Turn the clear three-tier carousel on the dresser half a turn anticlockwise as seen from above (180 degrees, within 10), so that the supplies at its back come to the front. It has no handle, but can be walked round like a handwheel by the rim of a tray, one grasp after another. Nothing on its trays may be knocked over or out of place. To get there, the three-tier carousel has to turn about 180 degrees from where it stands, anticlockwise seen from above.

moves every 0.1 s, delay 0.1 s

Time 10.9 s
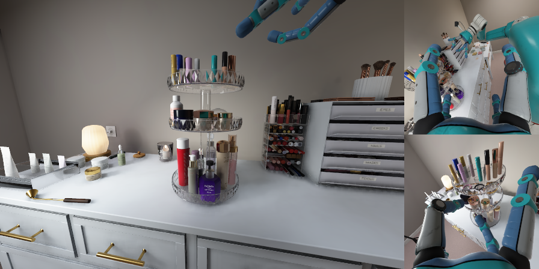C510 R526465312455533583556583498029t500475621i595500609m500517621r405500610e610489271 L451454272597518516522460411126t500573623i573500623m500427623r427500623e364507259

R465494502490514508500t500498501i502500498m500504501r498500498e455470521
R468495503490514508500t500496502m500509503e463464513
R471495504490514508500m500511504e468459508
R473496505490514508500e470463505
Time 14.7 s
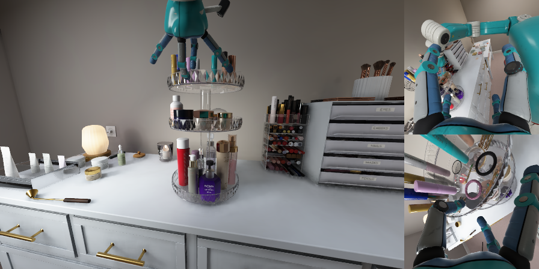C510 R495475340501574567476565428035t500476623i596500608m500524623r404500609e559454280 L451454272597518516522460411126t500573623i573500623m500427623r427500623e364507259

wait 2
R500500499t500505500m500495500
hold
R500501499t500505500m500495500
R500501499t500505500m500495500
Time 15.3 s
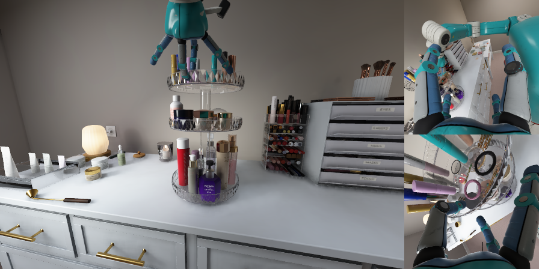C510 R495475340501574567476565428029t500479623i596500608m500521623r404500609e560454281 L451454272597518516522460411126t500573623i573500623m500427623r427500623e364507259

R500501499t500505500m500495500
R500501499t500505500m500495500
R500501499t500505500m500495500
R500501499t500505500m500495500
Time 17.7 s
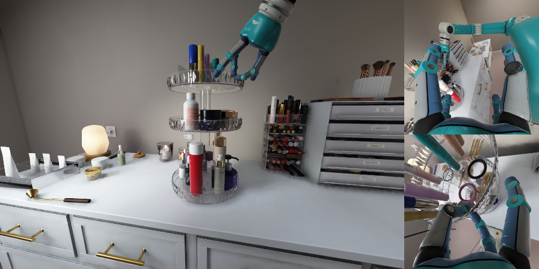C510 R526477347463575554552565445004t500489623i577500621m500506620r424500622e598464277 L451454272597518516522460411126t500573623i573500623m500427623r427500623e363507259

R514500521505482497500
R511500522505481498500
R509500522505482498500
R506500520505484498500
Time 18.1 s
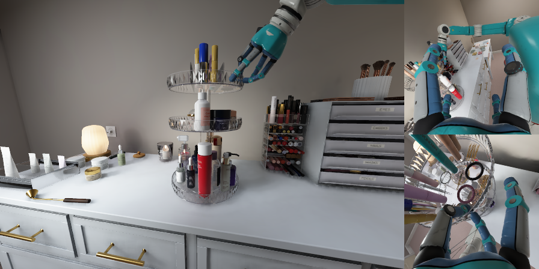C510 R533477355452574547567565466004t500489623i576500622m500506619r425500622e597467278 L451454272597518516522460411126t500573623i573500623m500427623r427500623e363507259

R503500516504487499500
R501500512503490500500
R499500508502493500500
R498500505501496500500
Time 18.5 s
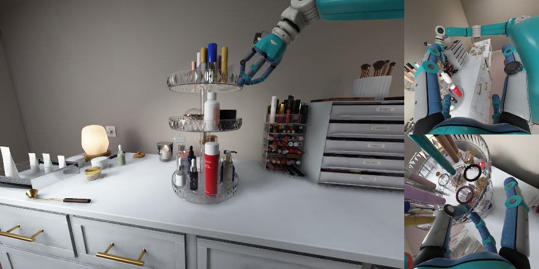C510 R536476362445573541574566483004t500488623i576500622m500506619r425500622e591466280 L451454272597518516522460411126t500573623i573500623m500427623r427500623e363507259

R497500501501498500500
hold
hold
hold
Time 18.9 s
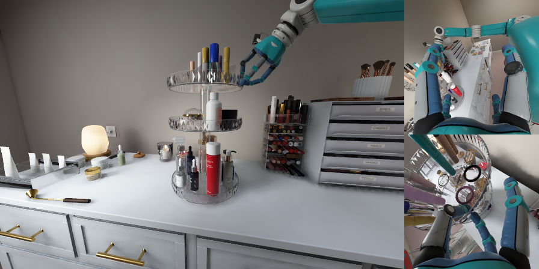C510 R536476364443572539574565487004t500488623i576500622m500506619r425500622e589466280 L451454272597518516522460411126t500573623i573500623m500427623r427500623e363507259

R497499500
R497497500t500507495i505500497m500495497r495500497
R497496499t500496499i514500492m500508502r486500492
R497494499t500489500i514500492m500517504r485500491
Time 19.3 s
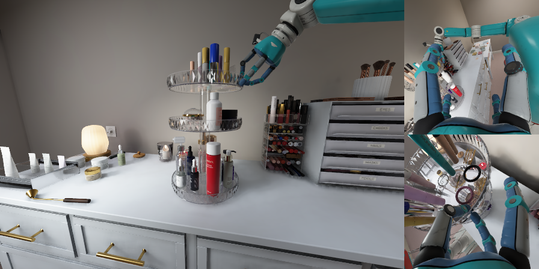C510 R536476364444572539575565487004t500488623i576500622m500506619r424500622e589466280 L451454272597518516522460411126t500573623i573500623m500427623r427500623e363507259

R498490498t500487501i511500493m500518504
R501488498t500490501i509500493r490500492
R509485495500502500500i507500494m500506501
R517483491499504500500t500499500i506500495
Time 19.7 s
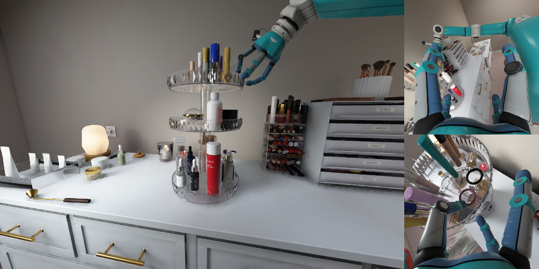C510 R536473364443572540574566487032t500477623i590500613m500522623r409500613e588464280 L451454272597518516522460411126t500573623i573500623m500427623r427500623e364507259

R521485481498509501500r497500498
R518490471497513501500t500501500
R508496465496516501500
R495497465496518502500
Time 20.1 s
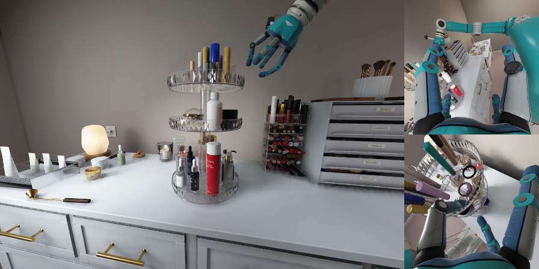C510 R544468357448573544571566476035t500476623i596500608m500524623r403500608e600463276 L451454272597518515522460411126t500573623i573500623m500427623r427500623e364507259

R485498467496518503500
R480498469495518503500
R478498471495519503500
R475498474496519504500e493491502
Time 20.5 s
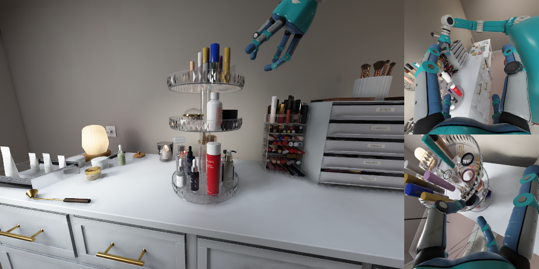C510 R539468343458574552560566454034t500476623i596500608m500524623r404500608e608461271 L451454272597518515522460411126t500573623i573500623m500427623r427500623e364507259

R473498476496518504500e488492505
R471499478496518504500
R470498481497519505500
R468499483498519505500
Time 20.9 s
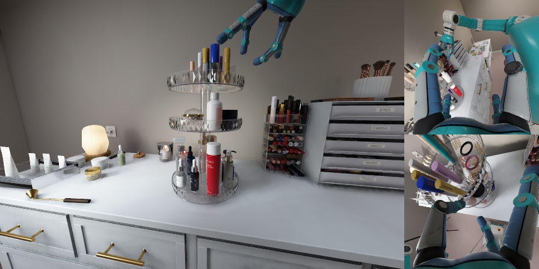C510 R528468333469575558541566437034t500476623i596500608m500524623r404500608e603457273 L451454272597518516522460411126t500573623i573500623m500427623r427500623e364507259

R467499485498518505500
R466499488498518505500
R465499491499519505500
R465499494499519505500
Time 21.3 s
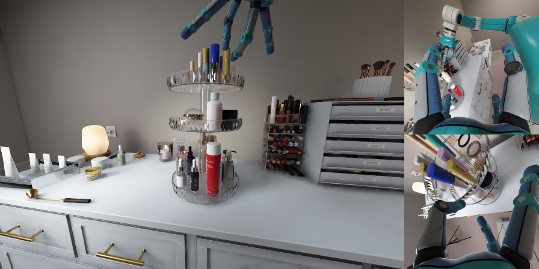C510 R515468327480575563517566427034t500476623i596500608m500524623r404500608e591452277 L451454272597518516522460411126t500573623i573500623m500427623r427500623e364507259

R465499498500518505500
R465499503500518505500
R467500512501518505500
R472501520501517505500
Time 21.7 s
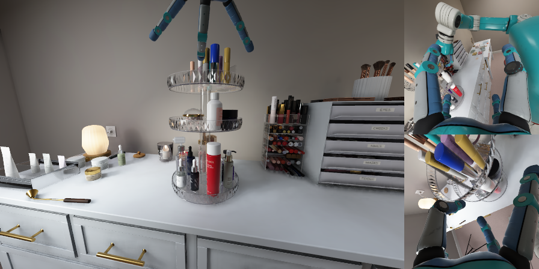C510 R500468327493575566492566425034t500476623i596500608m500524623r404500608e572447279 L451454272597518516522460411126t500573623i573500623m500427623r427500623e364507259

R486505527501512504500
R500509529501506502500
R505512520
R503512508
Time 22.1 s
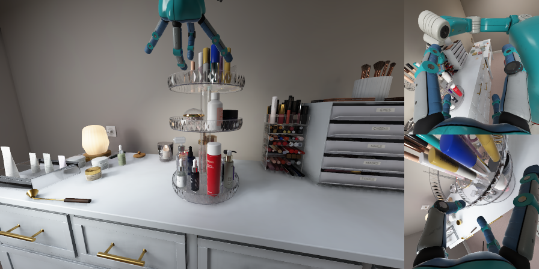C510 R494470338501574567475565429034t500476623i596500608m500524623r404500608e559449279 L451454272597518516522460411126t500573623i573500623m500427623r427500623e364507259

R500509500
R499504498500500500500
hold
hold
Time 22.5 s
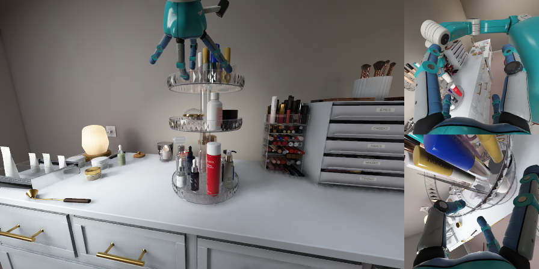C510 R494475340501574568474566429034t500476623i596500608m500524623r404500608e559451279 L451454272597518516522460411126t500573623i573500623m500427623r427500623e364507259

hold
hold
R500500499t500504500m500495500
R500501499t500505500
R500501499t500505500m500495500
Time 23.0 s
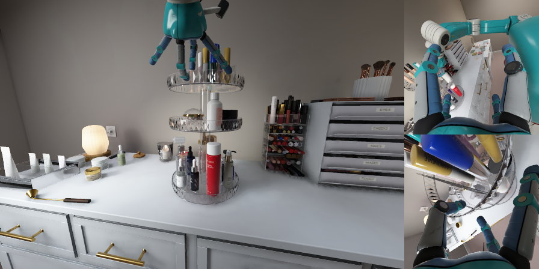C510 R494475340501574567474565429031t500478623i596500608m500522623r404500608e559451280 L451454272597518516522460411126t500573623i573500623m500427623r427500623e364507259

R500501499t500505500m500494500
R500501499t500505500m500494500
R500501499t500505500m500494500
R500501499t500505500m500494500
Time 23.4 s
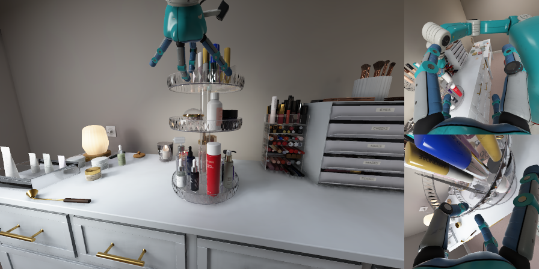C510 R494476340501574567474565429018t500484623i596500608m500516624r404500608e559452280 L451454272597518516522460411126t500573623i573500623m500427623r427500623e364507259

R500501499t500505500m500494500
R501500499t500502499m500497498
R501499498500498500500t500505496i498500502m500492495r501500501
R502499497500497499500t500510494i495500504m500487491r504500503
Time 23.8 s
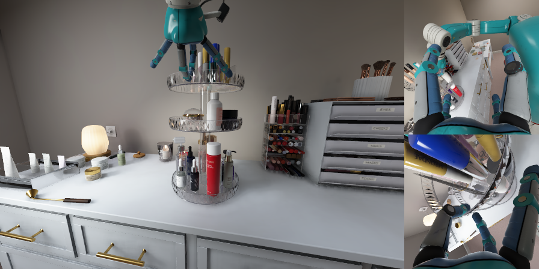C510 R495477340501574567475565429010t500487624i596500608m500510623r404500608e560452280 L451454272597518516522460411126t500573623i573500623m500427623r427500623e364507259

R504498497500497499500t500513493i495500504m500485490r506500505
R507498496500495499500t500512493i495500504
R510498496500493498500t500512493i495500504m500487492r505500504
R514498496500490497500i495500504r505500504
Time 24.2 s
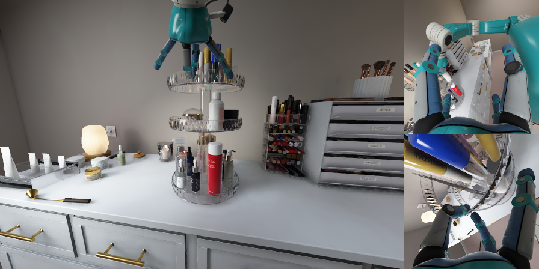C510 R497477339498574567480565427005t500488622i591500613m500506620r409500613e563452280 L451454272597518516522460411126t500573623i573500623m500427623r427500623e364507259

R518497496500487496500i494500504r506500504
R521497497500485496500i494500504r506500504
R523498498500483495500i494500503
R524498500501482495500i494500503r504500503
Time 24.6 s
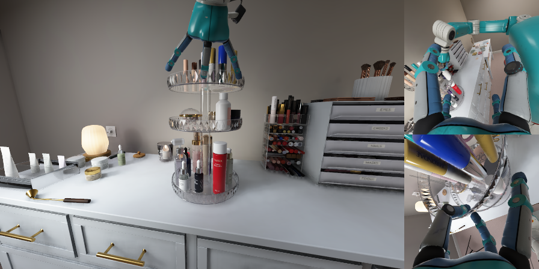C510 R504477338489575565499565424005t500488622i585500617m500507620r415500617e574453280 L451454272597518516522460411126t500573623i573500623m500427623r427500623e364507259

R524498502502482495500
R524498505502483495500t500512493i494500503r502500501
R523498507502483495500r498500499
R522498509503482495500
